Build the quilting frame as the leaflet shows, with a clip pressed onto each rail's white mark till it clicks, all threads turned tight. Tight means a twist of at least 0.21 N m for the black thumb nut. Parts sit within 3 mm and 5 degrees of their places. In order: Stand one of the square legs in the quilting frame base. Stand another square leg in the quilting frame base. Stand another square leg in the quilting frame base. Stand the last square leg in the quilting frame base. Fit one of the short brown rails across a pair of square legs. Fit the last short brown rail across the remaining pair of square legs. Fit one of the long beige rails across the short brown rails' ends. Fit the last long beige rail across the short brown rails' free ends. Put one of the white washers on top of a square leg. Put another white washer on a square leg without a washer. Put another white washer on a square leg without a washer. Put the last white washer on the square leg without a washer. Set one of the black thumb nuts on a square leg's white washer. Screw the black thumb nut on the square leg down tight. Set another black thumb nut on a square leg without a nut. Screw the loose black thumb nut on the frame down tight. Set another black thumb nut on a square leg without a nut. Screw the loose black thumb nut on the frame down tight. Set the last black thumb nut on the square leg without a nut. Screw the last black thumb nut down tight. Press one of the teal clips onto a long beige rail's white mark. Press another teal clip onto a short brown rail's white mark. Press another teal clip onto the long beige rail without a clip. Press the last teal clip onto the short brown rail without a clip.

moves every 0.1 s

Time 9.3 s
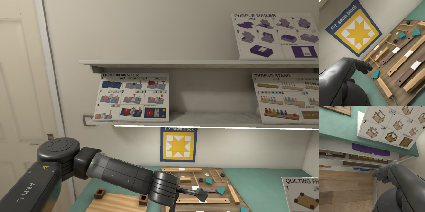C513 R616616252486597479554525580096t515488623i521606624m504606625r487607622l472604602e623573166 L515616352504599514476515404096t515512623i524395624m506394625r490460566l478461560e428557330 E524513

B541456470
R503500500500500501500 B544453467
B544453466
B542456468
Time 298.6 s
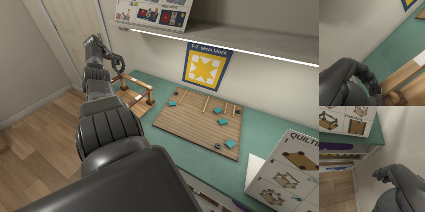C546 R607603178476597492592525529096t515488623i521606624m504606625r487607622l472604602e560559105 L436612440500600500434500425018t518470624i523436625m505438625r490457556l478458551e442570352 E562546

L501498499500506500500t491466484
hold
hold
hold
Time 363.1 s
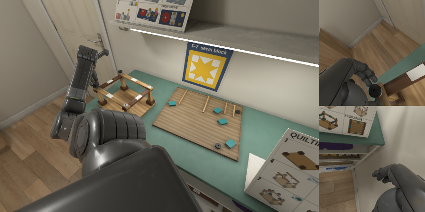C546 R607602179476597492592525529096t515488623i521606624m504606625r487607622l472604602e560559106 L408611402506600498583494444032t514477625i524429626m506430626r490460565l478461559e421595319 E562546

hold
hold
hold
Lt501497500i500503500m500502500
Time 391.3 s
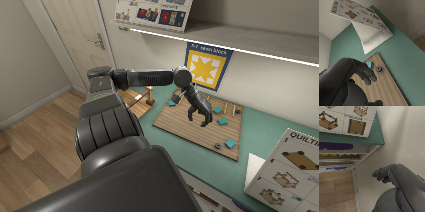C546 R607602178476597492592525529096t515488623i521606624m504606625r487607622l472604602e559559106 L544616337499600500413500549038t515480624i524427625m506427625r490460566l479461559e447571354 E562546

L537512485499512499500
L543517482499514500500
L546521480500515500500
L546527479501515500500
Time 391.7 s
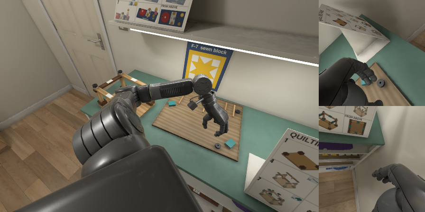C546 R606602178476597492592525529096t515488623i521606624m504606625r487607622l472604602e559559105 L561624329499600499424500565038t515480624i524427625m506427625r490460566l479461559e468591352 E562546

L542533481501514499500
L532535486500512499500
L519532492500509499500
L508523497500505499500
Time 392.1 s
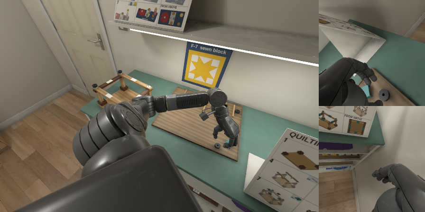C546 R606603178475597492592526529096t515488623i521606624m504606625r487607622l472604602e558559106 L573637324499600499435500576038t515480624i524427625m506427625r490460566l479461559e483600347 E562546

L501511499
L499503501
hold
L500499501500500500500
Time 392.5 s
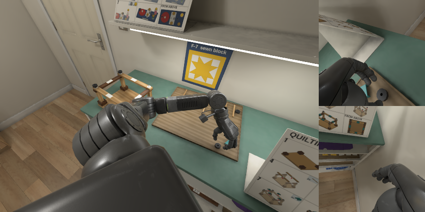C546 R606603178476597493592526529096t515488623i521606624m504606625r487607622l472604602e559559106 L573639324500600499436501577038t515480624i524427625m506427625r490460566l479461559e484602346 E562546

hold
L500500501
L500506501
L499513501501500500500
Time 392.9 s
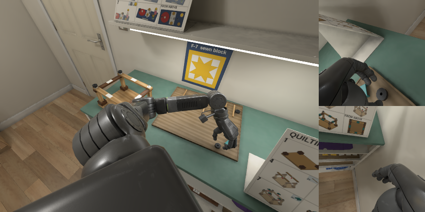C546 R606603178476597493592526529096t515488623i521606624m504606625r487607622l472604602e559559106 L573641324500600499436501577038t515480624i524427625m506427625r490460566l479461559e484602346 E562546

L499516501
L499516501
L500513500
L500510500
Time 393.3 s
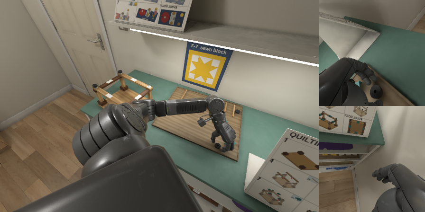C546 R606603178476597493592526529096t515488623i521606624m504606625r487607622l472604602e559559105 L573647324500600500436500577038t515480624i524427625m506427625r490460566l479461559e483604344 E562546

hold
hold
L500500500
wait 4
L498500502
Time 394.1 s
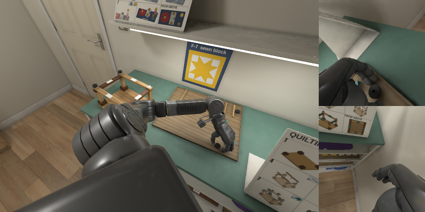C546 R606603178476597493592526529096t515488623i521606624m504606625r487607622l472604602e559559106 L573648324500600500436500577038t515480624i524427625m506427625r490460566l479461559e483604344 E562546

hold
hold
hold
Lt500498500i500503500m500502500
Lt500496500i500505500m500505500
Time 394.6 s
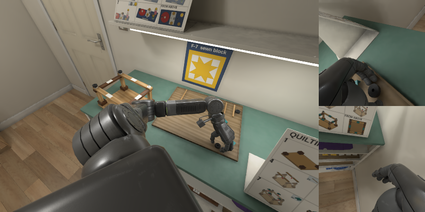C546 R606603178476597493592526529096t515488623i521606624m504606625r487607622l472604602e559559106 L572648324500600500436500577036t515479624i524428625m506428625r490460566l479461559e483604344 E562546

Lt500496500i500505500
Lt500496500i500505500m500505500
Lt500497500i500505500m500505500
Lt500497500i500505500m500505500
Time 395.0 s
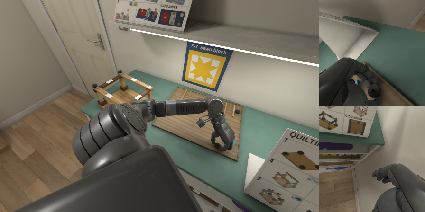C546 R606603178476597493592526529096t515488623i521606624m504606625r487607622l472604602e559559106 L572648324500600500436500577025t515475624i524435626m506434625r490460566l479461559e483604344 E562546

Lt500496500i500506500m500505500
Lt500501500i500506500m500505500
Lt500498499i500502499m500501499
Lt501491498i499503498m500502498r500500499l500500499
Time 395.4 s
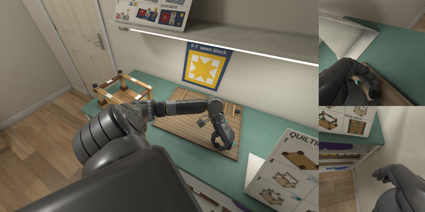C546 R606603178476597493592526529096t515488623i521606624m504606625r487607622l472604602e559559106 L572648324500600500436500577023t515476624i524438625m506437625r490460566l479461559e483604344 E562546

Lt501484496i499503498m500503498r500500497l500500497
Lt501484496i499505498m500505498
L500498500t501487497i499507498m499506498r500500497
L500492500m499507497r500500497l501499498
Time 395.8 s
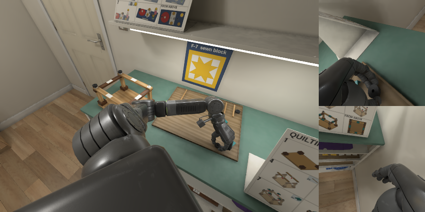C546 R606603178476597493592526529096t515488623i521606624m504606625r487607622l472604602e559559105 L572648324500600500436500577021t515472624i524437625m506436625r490460563l479461557e483604344 E562546

L500484501l501499498
L500475502499498500500m500507498r500500497l501499498
L498468504498494499500t502487497m500506498r500500497l500500498
L495461510498488498500
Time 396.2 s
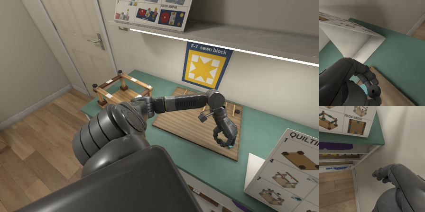C546 R606603178475597493592526529096t515488623i521606624m504606625r487607622l472604602e559559106 L572637325501600499432502573020t515473624i524438625m506437625r490460559l479460554e482601346 E562546

L492456516497483497500r500499498l500500498
L489457522497481496500
L486462525497481496500
L484468527498481497500r499499499l500499499
